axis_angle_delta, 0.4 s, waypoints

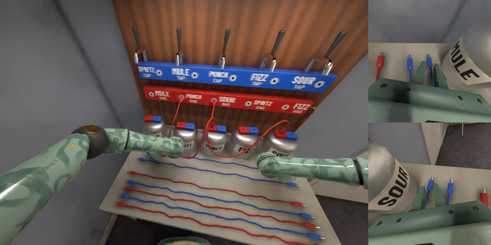R 392 -484 51, 18 -77 -61, -97 -22 -1, 20. L 519 179 51, 39 70 -61, 88 -48 1, 20. Base. Camera 137 -2 613, 72 -1 -69, -2 -100 0

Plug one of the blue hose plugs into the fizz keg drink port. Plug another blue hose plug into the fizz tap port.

right position: 2.9 3.1 0.0; rotation: 0.00 0.04 1.00 3.9
left position: -1.5 3.9 0.0; rotation: -0.02 -0.03 1.00 3.8
base: 0.2 -0.3 -3.4
